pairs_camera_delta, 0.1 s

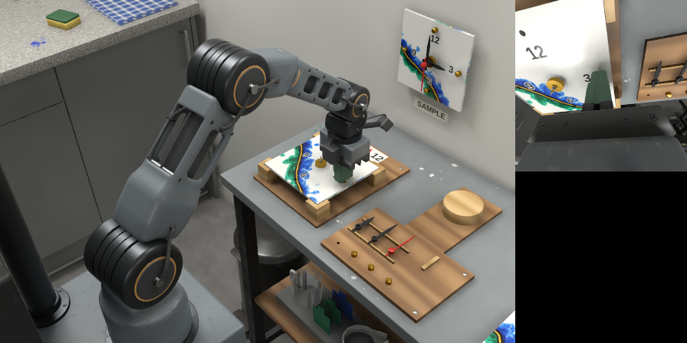R 183 5 1291, 7 77 64, 61 47 -64, 0. Camera 1747, -6 -77 -63

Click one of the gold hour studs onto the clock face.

position x=+0 y=-4 z=-3 rotation rx=-0.1 ry=-0.1 rz=+0.1
